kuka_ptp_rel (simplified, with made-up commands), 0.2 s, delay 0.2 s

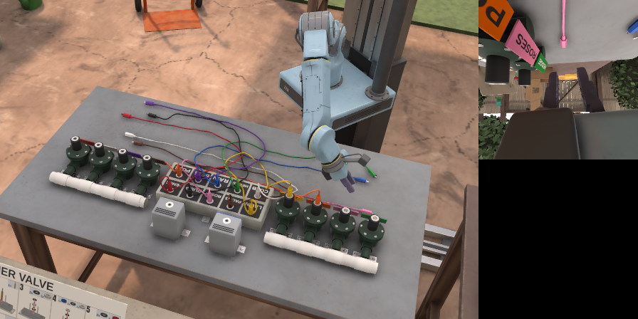R joints -40 52 16 81 22 54 52, 383 550 103, -39 49 -78, -70 -71 -10, 27. Torso joints 521. Base. Camera 1264 1303 1268, -39 -60 -69, -85 52 3

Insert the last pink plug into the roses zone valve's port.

PTP_REL {A1 0.86, A2 2.48, A3 1.87, A4 0.30, A5 3.48, A6 -1.96, A7 -0.96}
